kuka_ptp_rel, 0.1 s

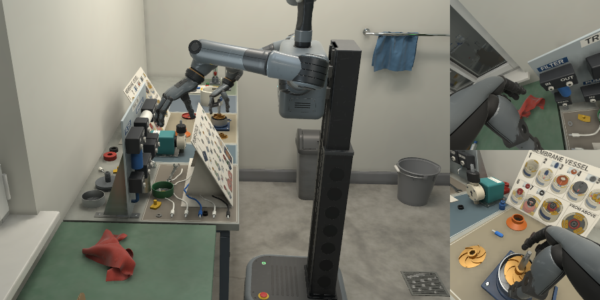R joints -29 86 4 96 122 -43 -31, 403 -507 91, -13 30 -94, 97 23 -7, 45, tips 17 5 124, 28 90 126, 6 44 74, -13 40 66. L joints 86 118 -75 120 -98 70 -124, 471 380 380, 0 0 -100, -87 -50 0, 96, tips 17 13 122, 29 -106 123, 6 -107 125, -18 -107 121. Torso joints 719. Base. Camera 204 1880 949, 6 -91 -41, -100 -8 1

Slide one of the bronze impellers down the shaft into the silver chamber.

R: PTP_REL {A1 0.08, A2 -0.02, A3 -0.06, A4 -0.03, A5 -0.02, A6 -0.02, A7 0.01}
R: GRIP(31.7)
R: SET_thumb({thumb_x -0.9, thumb_y 5.5, thumb_z -1.1})
R: SET_index({index_x -1.1, index_y -3.4, index_z -0.6})
